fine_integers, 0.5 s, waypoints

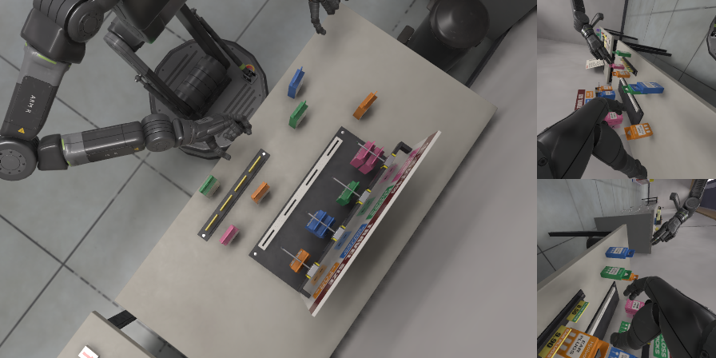R 360 -193 174, 75 2 -66, -2 100 0, 70, tips 15 4 124, 24 89 125, 6 89 125, -9 40 66, -21 39 59. L 357 242 202, 66 0 -75, 0 100 0, 96, tips 15 12 123, 24 -106 124, 7 -107 125, -10 -40 65, -21 -39 59. Base. Camera 572 -341 1302, -8 11 -99, 80 60 0
35966,-19281,17385,-253,22981,165,6988,1513,427,12443,2367,8937,12531,638,8893,12541,-947,4010,6585,-2146,3939,5909,35743,24183,20190,-7,24198,-31,9600,1518,1239,12278,2394,-10560,12410,669,-10659,12542,-951,-3971,6543,-2127,-3875,5949,0,0,0

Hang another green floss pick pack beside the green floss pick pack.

30911,-32783,15417,-372,23012,182,6964,1538,464,12440,2364,8953,12531,634,8983,12544,-952,4005,6539,-2176,3952,5860,35732,24156,20208,-6,24203,-24,9600,1552,1183,12271,2401,-10564,12407,660,-10648,12460,-952,-3974,6553,-2107,-3875,5955,11,-5,0
